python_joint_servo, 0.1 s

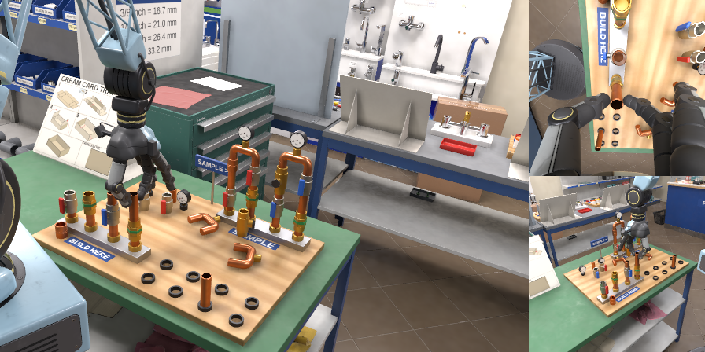R joints -42 28 -6 125 7 27 13, 476 317 189, 0 1 -100, 95 31 1, 22, tips 0 -24 175, 30 103 174, 0 21 178, -30 98 175. Torso joints 594. Base. Camera -1 -558 718, 65 63 -42, 72 -69 9
arm.servo_j([-0.731, 0.486, -0.099, 2.181, 0.117, 0.471, 0.229])
arm.gripper.move(0.022)
arm.move_thumb(0.000, -0.024, 0.175)
arm.move_index(0.030, 0.103, 0.174)
arm.move_middle(0.000, 0.021, 0.178)
arm.move_ring(-0.030, 0.098, 0.175)
torso.move(0.594)
base.move(0.000, 0.000, 0.000)

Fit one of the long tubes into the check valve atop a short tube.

arm.gripper.move(0.034)
arm.move_thumb(0.000, -0.030, 0.175)
arm.move_index(0.030, 0.118, 0.162)
arm.move_middle(0.000, 0.027, 0.178)
arm.move_ring(-0.030, 0.114, 0.165)
